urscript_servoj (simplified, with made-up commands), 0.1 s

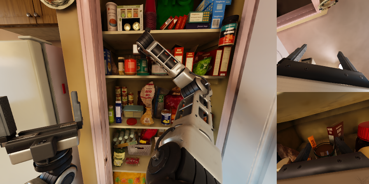R joints 40 113 3 92 -139 79 -134, 275 -694 1423, 37 -93 -7, -93 -37 0, 80. L joints 77 -22 -95 67 79 95 132, 332 -193 1253, 0 0 100, 67 75 0, 103. Torso joints 383. Camera 73 -88 1310, 34 -92 -21, -94 -35 0
right: servoj([0.7023, 1.9753, 0.0464, 1.5991, -2.4301, 1.3829, -2.3382])
right: rq_move(69)
left: servoj([1.3493, -0.3775, -1.6641, 1.1727, 1.3815, 1.6590, 2.3020])
left: rq_move(17)
set_torso([0.383])

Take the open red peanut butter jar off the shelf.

right: servoj([0.7258, 2.0156, 0.0626, 1.6751, -2.3899, 1.4573, -2.3182])
left: servoj([1.3497, -0.3768, -1.6638, 1.1740, 1.3815, 1.6589, 2.3014])
